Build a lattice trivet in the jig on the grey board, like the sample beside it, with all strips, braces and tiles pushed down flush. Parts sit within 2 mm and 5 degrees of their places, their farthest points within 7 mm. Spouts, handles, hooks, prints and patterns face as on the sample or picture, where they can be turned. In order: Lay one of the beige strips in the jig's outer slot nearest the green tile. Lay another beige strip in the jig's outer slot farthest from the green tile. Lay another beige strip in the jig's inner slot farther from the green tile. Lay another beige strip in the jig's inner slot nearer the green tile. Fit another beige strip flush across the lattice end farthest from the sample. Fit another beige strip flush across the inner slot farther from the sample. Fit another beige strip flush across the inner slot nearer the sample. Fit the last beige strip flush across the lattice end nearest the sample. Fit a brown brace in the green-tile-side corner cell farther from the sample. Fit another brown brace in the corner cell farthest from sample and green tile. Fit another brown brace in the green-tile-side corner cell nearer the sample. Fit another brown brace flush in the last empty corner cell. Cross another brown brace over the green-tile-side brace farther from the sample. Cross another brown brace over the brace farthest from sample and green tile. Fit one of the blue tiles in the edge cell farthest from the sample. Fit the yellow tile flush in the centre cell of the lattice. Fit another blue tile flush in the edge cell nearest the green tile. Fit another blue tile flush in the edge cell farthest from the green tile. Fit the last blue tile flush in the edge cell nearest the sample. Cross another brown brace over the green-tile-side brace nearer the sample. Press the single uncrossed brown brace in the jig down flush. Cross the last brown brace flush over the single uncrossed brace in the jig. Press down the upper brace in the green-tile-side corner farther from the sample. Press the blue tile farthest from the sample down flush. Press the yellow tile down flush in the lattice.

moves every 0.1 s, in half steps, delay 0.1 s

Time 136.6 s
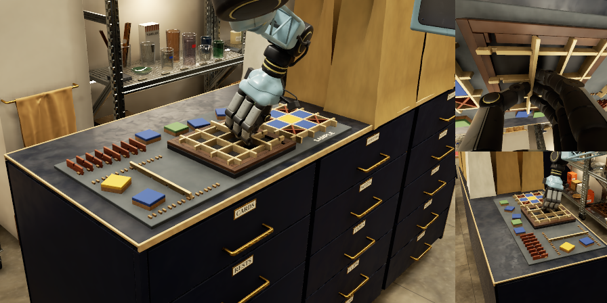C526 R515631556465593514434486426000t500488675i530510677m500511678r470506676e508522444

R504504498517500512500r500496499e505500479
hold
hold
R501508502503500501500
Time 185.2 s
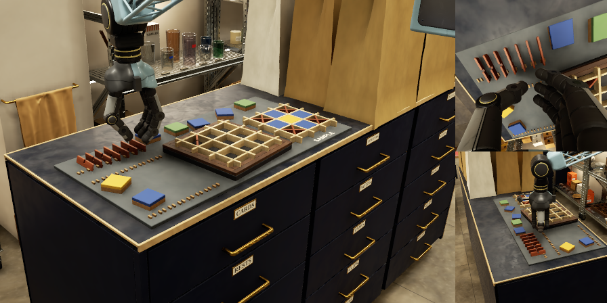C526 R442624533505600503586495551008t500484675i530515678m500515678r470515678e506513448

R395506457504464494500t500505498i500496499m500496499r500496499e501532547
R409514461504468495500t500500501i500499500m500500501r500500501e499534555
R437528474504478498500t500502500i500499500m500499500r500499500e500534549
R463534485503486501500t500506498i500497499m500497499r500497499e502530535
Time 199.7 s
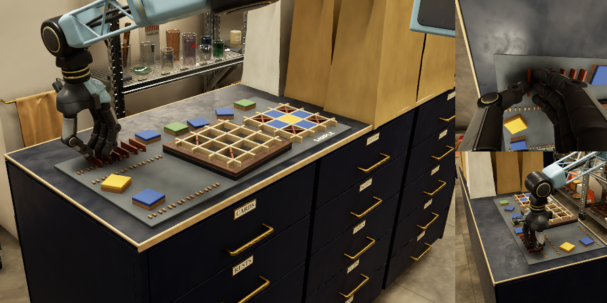C526 R424633530509599509568488572007t500484676i530514678m500514678r470514678e506524461

R499512498
R499512498
R499512498
R499510498
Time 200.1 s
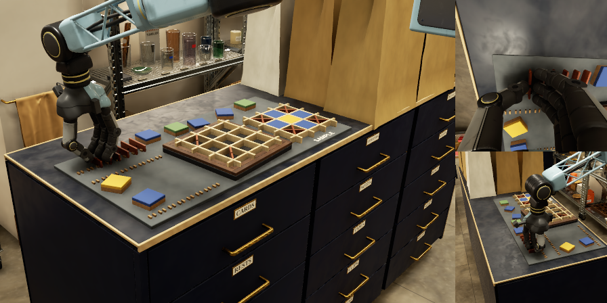C526 R423635530509599509568488572007t500484676i530514678m500514678r470514678e506525462

hold
hold
Rr500501500
hold
Rt500501500m500498500r500498500
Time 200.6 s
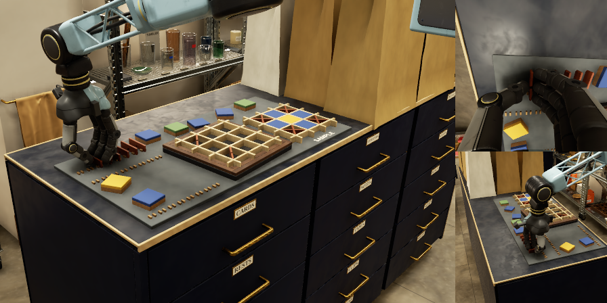C526 R423636529509599509568488572007t500484676i530514678m500514678r470513678e506526462

Rt500504500i500496500m500495500r500495500
Rt500505500m500495500r500495500
Rm500494500r500495500
Rt500503499i500499500m500498499r500498499
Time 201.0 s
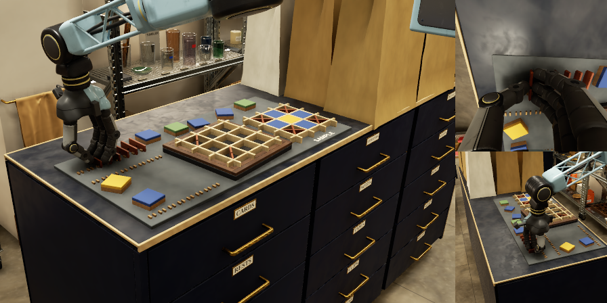C526 R423636530509599509568488572002t500486676i530512678m500511679r470510679e506526462

Rt500511495i500496498m500494497r500494497
Rt500519490i500491496m500490495r500490495
Rt500521489i500490496m500489495r500489495
Ri500489496m500488495r500488495
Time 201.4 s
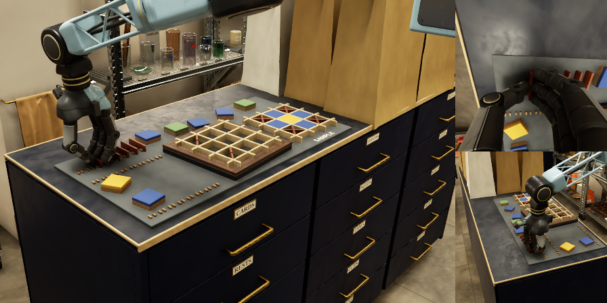C526 R423636530509599509568488572000t500488675i530511677m500510678r470509678e506526462

hold
R500498500
R500484500i500490496
R504466503e496484484
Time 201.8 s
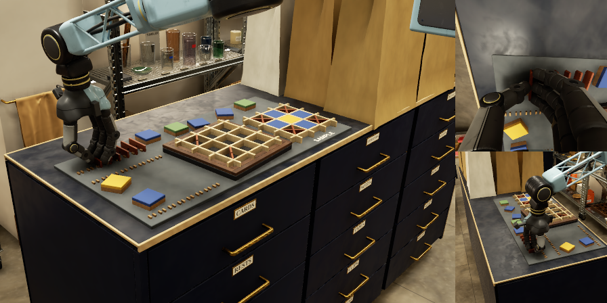C526 R423636530509599509568488572000t500488675i530511678m500510678r470509678e506525462

R522448511500504500500e494472470
R546442524499510498500e494462462
R575456542496520497500e498464465
R600478555495526496500e498474479
